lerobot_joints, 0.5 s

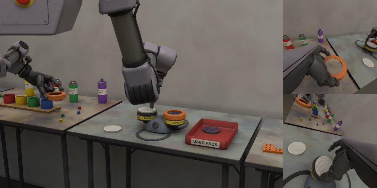R joints 14 11 94 33 -78 -30, 533 -271 103, -5 6 -100, 84 54 -1, 53, tips 15 1 124, 25 93 126, 5 44 66, -12 41 59, -27 39 53. L joints 30 3 69 47 -80 -12, 582 126 116, -31 -55 -78, -90 42 6, 52, tips 15 -2 124, 25 -94 126, 5 -45 62, -12 -43 56, -28 -40 51. Torso joints 531. Base. Camera -902 -384 499, 97 9 -24, 9 -100 -1
{"right_j1.pos": 14.2, "right_j2.pos": 11.3, "right_j3.pos": 93.6, "right_j4.pos": 33.5, "right_j5.pos": -78.2, "right_j6.pos": -29.5, "right_grip.pos": 55, "right_thumb_x.pos": 14.7, "right_thumb_y.pos": 0.6, "right_thumb_z.pos": 123.9, "right_index_x.pos": 24.7, "right_index_y.pos": 92.6, "right_index_z.pos": 125.5, "right_middle_x.pos": 5.0, "right_middle_y.pos": 44.1, "right_middle_z.pos": 65.8, "right_ring_x.pos": -11.6, "right_ring_y.pos": 41.4, "right_ring_z.pos": 58.7, "right_little_x.pos": -27.5, "right_little_y.pos": 39.1, "right_little_z.pos": 53.3, "left_j1.pos": 29.8, "left_j2.pos": 2.5, "left_j3.pos": 69.2, "left_j4.pos": 47.2, "left_j5.pos": -79.8, "left_j6.pos": -11.9, "left_grip.pos": 55, "left_thumb_x.pos": 14.8, "left_thumb_y.pos": -1.8, "left_thumb_z.pos": 124.4, "left_index_x.pos": 24.8, "left_index_y.pos": -93.8, "left_index_z.pos": 125.6, "left_middle_x.pos": 5.0, "left_middle_y.pos": -44.9, "left_middle_z.pos": 62.3, "left_ring_x.pos": -11.8, "left_ring_y.pos": -43.2, "left_ring_z.pos": 55.9, "left_little_x.pos": -27.7, "left_little_y.pos": -39.9, "left_little_z.pos": 51.4, "t1.pos": 530.8, "forward.pos": 0.0, "left.pos": 0.0, "turn_left.pos": 0.0}

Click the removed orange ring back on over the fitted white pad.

{"right_j1.pos": 21.6, "right_j2.pos": 0.3, "right_j3.pos": 85.5, "right_j4.pos": 30.3, "right_j5.pos": -80.8, "right_j6.pos": -19.6, "right_grip.pos": 71, "right_thumb_x.pos": 14.9, "right_thumb_y.pos": -10.6, "right_thumb_z.pos": 123.9, "right_index_x.pos": 25.7, "right_index_y.pos": 102.6, "right_index_z.pos": 125.5, "right_middle_x.pos": 5.0, "right_middle_y.pos": 43.7, "right_middle_z.pos": 73.4, "right_ring_x.pos": -11.4, "right_ring_y.pos": 40.2, "right_ring_z.pos": 66.2, "right_little_x.pos": -27.5, "right_little_y.pos": 38.1, "right_little_z.pos": 58.2, "left_j1.pos": 29.8, "left_j2.pos": 2.5, "left_j3.pos": 69.3, "left_j4.pos": 47.2, "left_j5.pos": -79.8, "left_j6.pos": -11.9, "left_grip.pos": 39, "left_thumb_x.pos": 21.5, "left_thumb_y.pos": -48.6, "left_thumb_z.pos": 116.4, "left_index_x.pos": 19.8, "left_index_y.pos": -39.7, "left_index_z.pos": 114.7, "left_middle_x.pos": 5.0, "left_middle_y.pos": -44.9, "left_middle_z.pos": 62.2, "left_ring_x.pos": -11.7, "left_ring_y.pos": -43.3, "left_ring_z.pos": 55.9, "left_little_x.pos": -27.5, "left_little_y.pos": -40.0, "left_little_z.pos": 51.3, "t1.pos": 530.8, "forward.pos": 0.0, "left.pos": 0.0, "turn_left.pos": 0.0}
